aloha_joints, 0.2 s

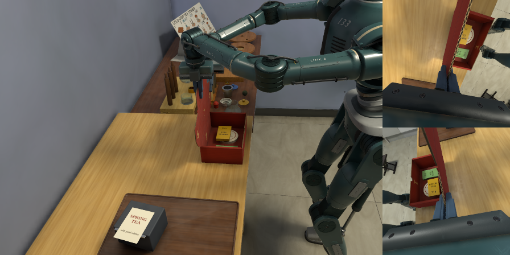R joints 77 37 -90 70 126 -56 -71, 570 -109 174, 5 71 -70, 100 -6 1, 2. L joints 88 12 -79 56 83 -98 -51, 586 86 261, -1 -1 -100, -100 7 1, 2. Torso joints 461. Base. Camera 432 1156 878, 15 -81 -57, -99 -11 -10
[1.537, 0.213, -1.372, 0.975, 1.449, -1.716, -0.892, 0.02, 1.348, 0.652, -1.572, 1.222, 2.194, -0.979, -1.231, 0.02, 0.461, 0.000, 0.000, 0.000]

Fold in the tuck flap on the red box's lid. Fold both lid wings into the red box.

[1.538, 0.354, -1.409, 1.290, 1.363, -1.579, -0.715, 0.03, 1.351, 0.656, -1.568, 1.229, 2.196, -0.982, -1.238, 0.03, 0.457, 0.000, 0.000, 0.000]
